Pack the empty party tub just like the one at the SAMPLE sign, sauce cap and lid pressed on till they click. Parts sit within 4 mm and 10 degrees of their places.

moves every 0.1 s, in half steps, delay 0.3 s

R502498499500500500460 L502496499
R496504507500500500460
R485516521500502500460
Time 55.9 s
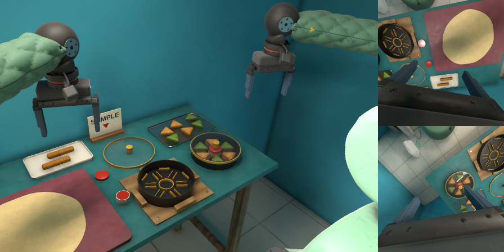C532 R564600463500600500403500474110e688563452 L434607414500600500403500474110e385575300

R471536539500504500471 L502498499
R459554559500504500500
R452562569500504500500e442530533
R449564572502504501500e438528531
R449560570501506502500e439530530
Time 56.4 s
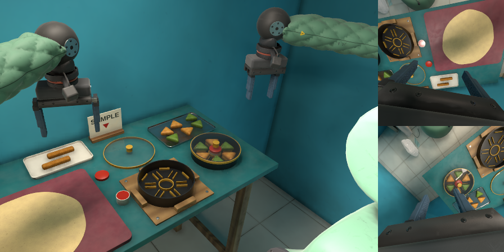C532 R559606469500600500403500476060e684565454 L434607414500600500403500474110e385574300

R449564572501506502500
R448564574502506501500
R446566574502506501500
R447564572
R449562572502504501500e424538523
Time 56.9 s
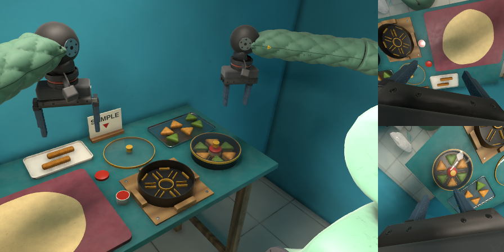C532 R545623488500600499402500480060e670572462 L434607414500600500403500474110e385575300

R449564572502506501500e421536520
R449562572504506501500e420538517
R446564574501506502500
R446562574501506502500
R456554562
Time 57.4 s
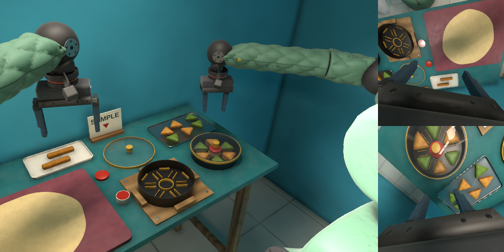C532 R531641508501600499401501485060e653581468 L434607414500600500403500474110e385574300

R469538547502502501500
R483522528502502501500
R493512508
R502506501
R502502499
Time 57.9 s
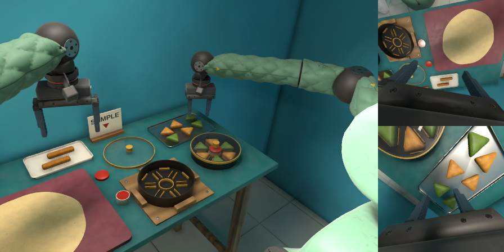C532 R519655524500600499401500489060e635591470 L434607414500600500403500474110e385574300

hold
hold
hold
hold
hold
hold
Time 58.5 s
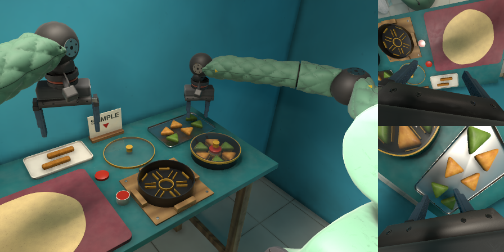C532 R518657525500600500401500489060e633592471 L434607414500600500403500474110e385574300

R505494497
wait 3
R502504499
R504514499500498500500
R504528499
R502536499
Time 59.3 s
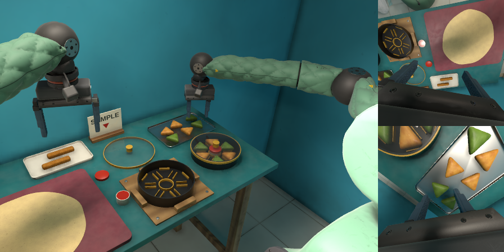C532 R519657524500600500401500489060e634592471 L434607414500600500403500474110e385574300

R502532499
R502522499
R503510497
hold
hold
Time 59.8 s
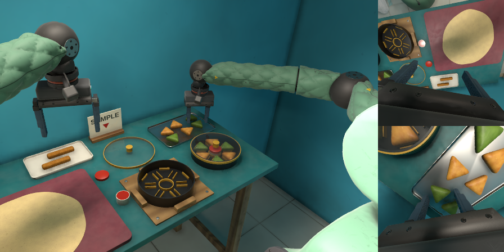C532 R519664525500600500401500488060e634596471 L434607414500600500403500474110e385574300

hold
R502498501502500501482
hold
R502496499
hold
hold
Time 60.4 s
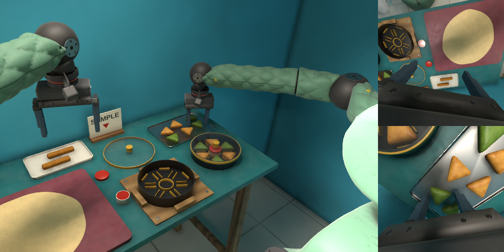C532 R519666524500600500401500488060e634597471 L434607414500600500403500474110e385574300

hold
R502486499
R502466499
R500444485500496500500e488480498
R495430463500490500500e490468497
R489438434500484500500e497472497
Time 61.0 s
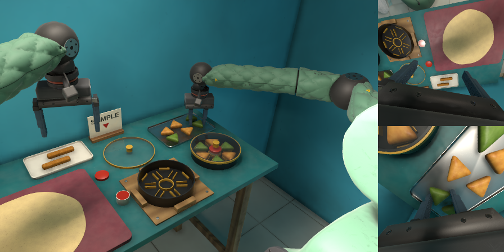C532 R519665524500600500401500488044e634597471 L434607414500600500403500474110e385574300

R482464407500482500500e496486499
R479488391498480499500e496496499
R478498387498480499500
R479502383500480500500
R479500383499480502500
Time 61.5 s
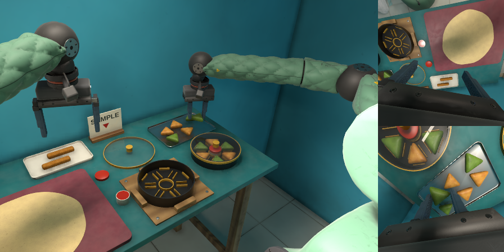C532 R516652512500600501402500478044e637588470 L434607414500600500403500474110e385574300

R479500383498480501500
R479500383498480499500e473498500
R478500387498480499500
R476500384500480500500
R478500385500482500500
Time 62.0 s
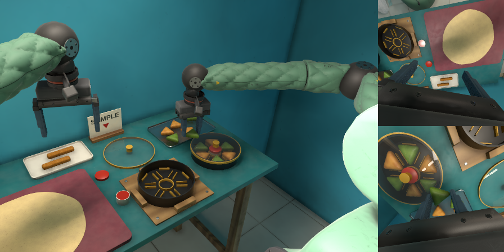C532 R510652482500600501408500461044e637587470 L434607414500600500403500474110e385574300

R480498385498482499500
R481498396498482499500e454504499
R487498425500486500500e467498498
R492502452499492502500
R500506479
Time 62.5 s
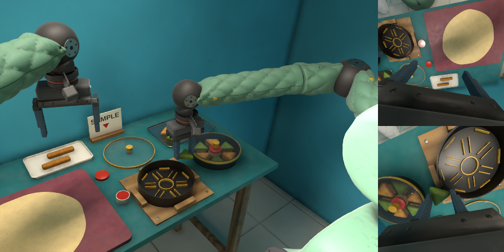C532 R504653452500600501416500445044e629585469 L434607414500600500403500474110e385574300

R502506494
R502502501
hold
hold
hold
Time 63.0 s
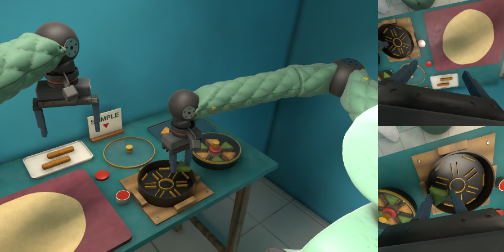C532 R502654441499600500420500440044e625585469 L434607414500600500403500474110e385574300

hold
R500506500500498500500
R498516501
R498524501
R500528500
